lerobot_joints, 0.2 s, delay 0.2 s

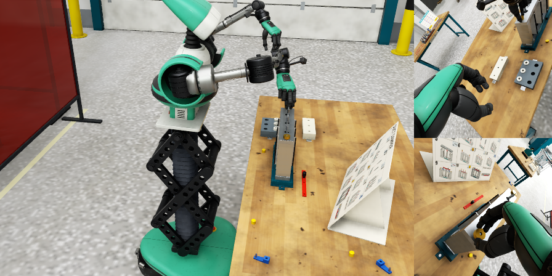R joints 104 -6 -100 79 85 -116 149, 422 56 227, 0 -3 -100, 35 -94 3, 18, tips 15 31 124, 24 64 125, 6 64 125, -10 43 56, -22 41 51. L joints 123 109 -88 115 111 -89 -24, 316 428 357, -1 -1 -100, -81 58 0, 29, tips 15 -25 125, 24 -68 125, 7 -69 125, -10 -40 66, -22 -39 60. Torso joints 346. Base. Camera 374 -1695 1012, -15 86 -49, 98 18 0
{"right_j1.pos": 103.6, "right_j2.pos": -5.6, "right_j3.pos": -100.1, "right_j4.pos": 79.3, "right_j5.pos": 85.3, "right_j6.pos": -115.9, "right_j7.pos": 149.2, "right_grip.pos": 18, "right_thumb_x.pos": 14.9, "right_thumb_y.pos": 31.5, "right_thumb_z.pos": 123.6, "right_index_x.pos": 23.7, "right_index_y.pos": 64.3, "right_index_z.pos": 125.2, "right_middle_x.pos": 6.2, "right_middle_y.pos": 64.1, "right_middle_z.pos": 124.9, "right_ring_x.pos": -10.1, "right_ring_y.pos": 43.4, "right_ring_z.pos": 55.7, "right_little_x.pos": -21.8, "right_little_y.pos": 41.4, "right_little_z.pos": 50.8, "left_j1.pos": 122.7, "left_j2.pos": 108.8, "left_j3.pos": -88.2, "left_j4.pos": 114.8, "left_j5.pos": 111.4, "left_j6.pos": -88.8, "left_j7.pos": -23.6, "left_grip.pos": 30, "left_thumb_x.pos": 14.7, "left_thumb_y.pos": -24.9, "left_thumb_z.pos": 124.5, "left_index_x.pos": 24.0, "left_index_y.pos": -68.5, "left_index_z.pos": 125.5, "left_middle_x.pos": 6.7, "left_middle_y.pos": -69.3, "left_middle_z.pos": 125.3, "left_ring_x.pos": -9.9, "left_ring_y.pos": -39.8, "left_ring_z.pos": 65.9, "left_little_x.pos": -21.6, "left_little_y.pos": -39.0, "left_little_z.pos": 59.7, "t1.pos": 346.1, "forward.pos": 0.0, "left.pos": 0.0, "turn_left.pos": 0.0}

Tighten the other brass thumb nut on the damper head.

{"right_j1.pos": 103.6, "right_j2.pos": -5.7, "right_j3.pos": -100.0, "right_j4.pos": 79.2, "right_j5.pos": 85.3, "right_j6.pos": -115.9, "right_j7.pos": 149.0, "right_grip.pos": 27, "right_thumb_x.pos": 14.4, "right_thumb_y.pos": 28.2, "right_thumb_z.pos": 123.9, "right_index_x.pos": 23.8, "right_index_y.pos": 68.4, "right_index_z.pos": 125.5, "right_middle_x.pos": 6.1, "right_middle_y.pos": 68.5, "right_middle_z.pos": 125.4, "right_ring_x.pos": -10.2, "right_ring_y.pos": 43.7, "right_ring_z.pos": 55.5, "right_little_x.pos": -21.0, "right_little_y.pos": 40.5, "right_little_z.pos": 51.6, "left_j1.pos": 122.7, "left_j2.pos": 108.8, "left_j3.pos": -88.2, "left_j4.pos": 114.8, "left_j5.pos": 111.4, "left_j6.pos": -88.8, "left_j7.pos": -23.6, "left_grip.pos": 30, "left_thumb_x.pos": 14.0, "left_thumb_y.pos": -24.3, "left_thumb_z.pos": 124.8, "left_index_x.pos": 24.3, "left_index_y.pos": -69.0, "left_index_z.pos": 125.5, "left_middle_x.pos": 6.7, "left_middle_y.pos": -69.2, "left_middle_z.pos": 125.2, "left_ring_x.pos": -9.9, "left_ring_y.pos": -39.9, "left_ring_z.pos": 66.1, "left_little_x.pos": -21.3, "left_little_y.pos": -39.0, "left_little_z.pos": 58.9, "t1.pos": 346.1, "forward.pos": 0.0, "left.pos": 0.0, "turn_left.pos": 0.0}
